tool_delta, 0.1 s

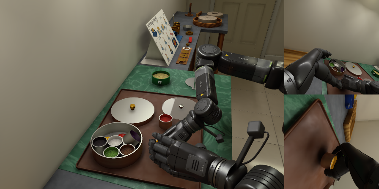R 67 633 618, -50 72 48, -55 17 -82, 36, tips 15 11 124, 14 78 125, 6 46 62, -10 43 56, -22 41 51. L 83 416 422, -9 50 86, 97 24 -4, 96, tips 15 12 123, 21 -106 124, 4 -106 125, -13 -107 122, -28 -104 102. Camera 676, -1 54 84, 100 1 0

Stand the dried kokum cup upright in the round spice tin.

R508502509500500500485t501521497i503480496m500500500r500500500l501499500 L500500500500500500500
